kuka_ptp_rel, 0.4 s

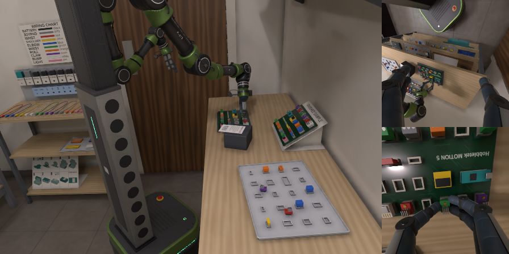R joints -2 28 50 -25 -104 -44, 577 -246 44, 4 5 -100, 70 71 6, 13, tips 0 -16 145, 12 14 146, -12 14 146. L joints 6 -3 130 0 -101 -132, 441 190 270, 0 -48 -88, 68 64 -36, 126, tips 0 75 145, 12 -74 147, -12 -74 147. Torso joints 754. Base. Camera -517 -1174 679, 54 71 -44, 76 -64 -10

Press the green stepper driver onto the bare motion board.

R: PTP_REL {A1 -0.01, A2 1.35, A3 -4.49, A4 0.30, A5 2.83, A6 1.34}
R: GRIP(0.0)
L: PTP_REL {A1 -0.03, A2 0.07, A3 -0.10, A4 -0.02, A5 0.00, A6 0.02}
